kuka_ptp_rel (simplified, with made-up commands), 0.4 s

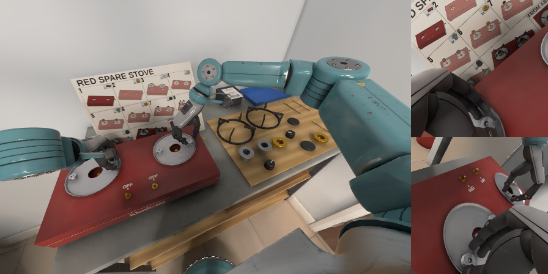R joints 107 38 -96 92 118 -63 -47, 511 -109 925, 0 -7 -100, -8 99 -7, 21, tips 15 28 124, 24 65 126, 6 64 125. L joints 121 42 -114 125 54 -69 95, 512 140 917, 3 -5 -100, -100 -1 -3, 22, tips 15 -29 125, 24 -65 126, 7 -65 125. Torso joints 221. Base. Head -23 46. Camera 179 -32 1276, 64 -27 -72, -39 -92 0

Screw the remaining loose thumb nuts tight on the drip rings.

R: PTP_REL {A1 -2.87, A2 -17.69, A3 2.30, A4 -26.90, A5 6.88, A6 -32.55, A7 -45.19}
R: GRIP(20.8)
L: PTP_REL {A1 0.12, A2 -0.03, A3 0.06, A4 0.06, A5 0.11, A6 -0.10, A7 0.01}
